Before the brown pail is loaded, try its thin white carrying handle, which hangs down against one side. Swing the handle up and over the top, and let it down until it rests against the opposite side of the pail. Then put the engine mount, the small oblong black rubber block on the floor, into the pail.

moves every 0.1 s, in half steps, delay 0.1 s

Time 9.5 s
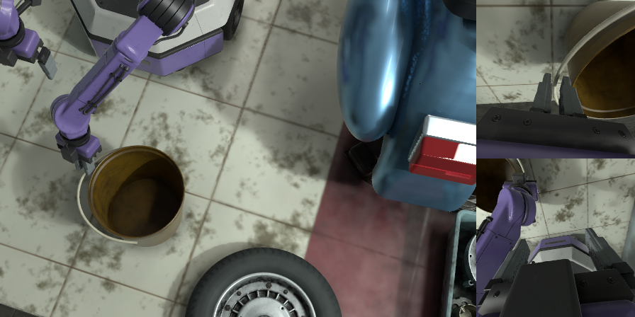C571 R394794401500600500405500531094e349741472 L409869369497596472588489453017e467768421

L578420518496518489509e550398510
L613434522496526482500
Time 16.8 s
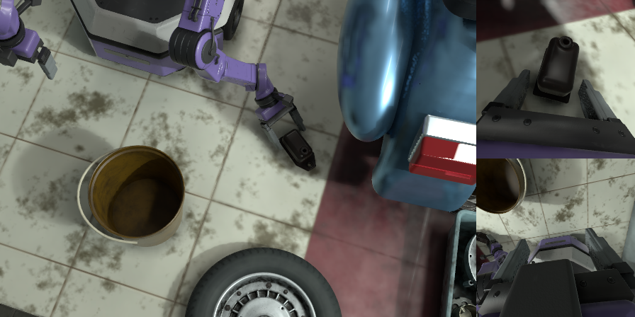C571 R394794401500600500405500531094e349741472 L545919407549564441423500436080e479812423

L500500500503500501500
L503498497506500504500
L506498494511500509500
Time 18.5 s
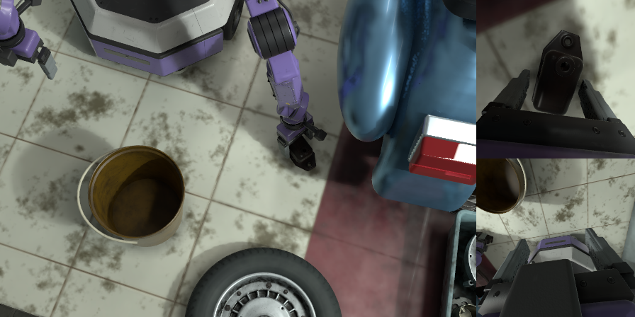C571 R394794401500600500405500531094e349741472 L549920402515597483423500436080e522784416

L500498500500500500460
L500500500500500500460
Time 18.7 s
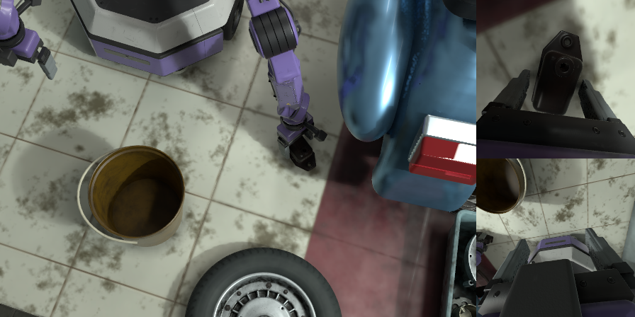C571 R394794401500600500405500531094e349741472 L549919402515597483423500436079e523784416

L500500500500500500490
L500500500500500500490
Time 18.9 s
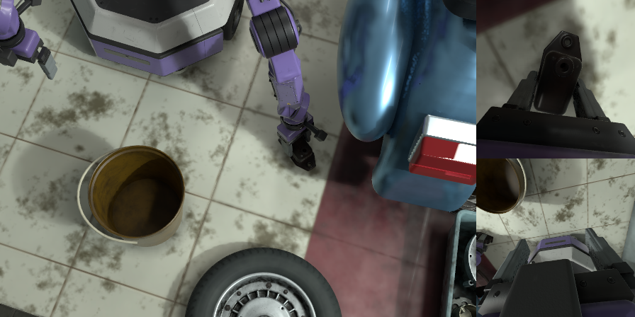C571 R394794401500600500405500531094e349741472 L549919402515597483423500436058e523784416

L500500500500500500490
L500500500500500500490
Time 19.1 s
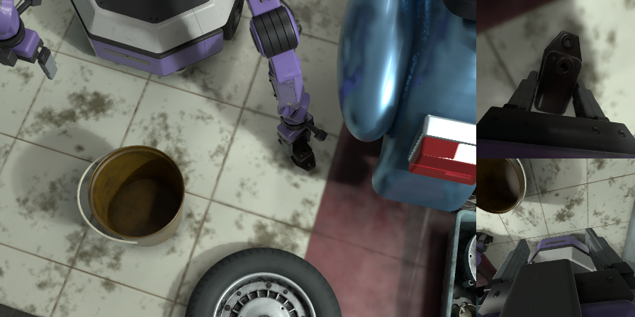C571 R394794401500600500405500531094e349741472 L549919402515597483424500436057e523784417

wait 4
L500480500
L497454499
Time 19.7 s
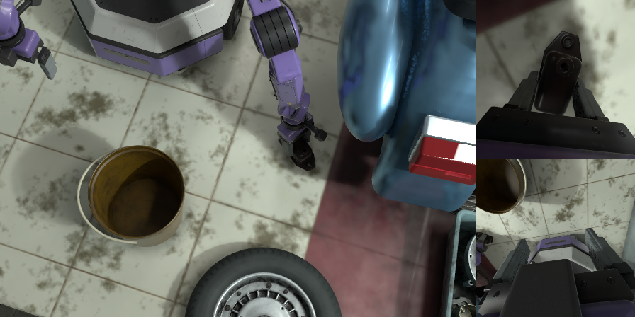C571 R394794401500600500405500531094e349741472 L549919402514597483424500436057e523784417

L492418494502504499500
L478390491500508500490
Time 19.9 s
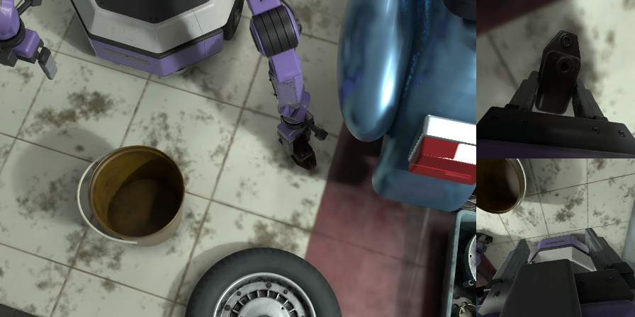C571 R394794401500600500405500531094e349741472 L549917402515597483423500436055e523782416

L458374483502514499490
L440370474503522501490
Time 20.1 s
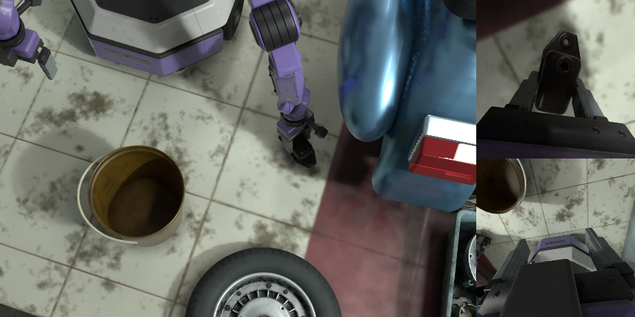C571 R394794401500600500405500531094e349741472 L548909402514597483422500437055e522774416

L429372467504528501500
L425372467504532501500
